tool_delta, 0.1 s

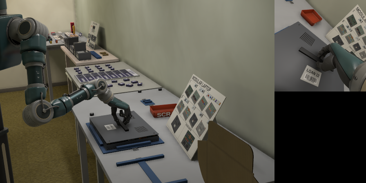R -104 649 1724, 2 100 0, 94 -1 34, 13, tips 14 33 124, 23 61 125, 6 61 125, -10 43 56, -22 41 51. Base. Camera 704, -1 28 96, 100 4 0

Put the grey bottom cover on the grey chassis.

R500500503500500500487t501516495i499492497m500491496r500499501l501500500 B500500500
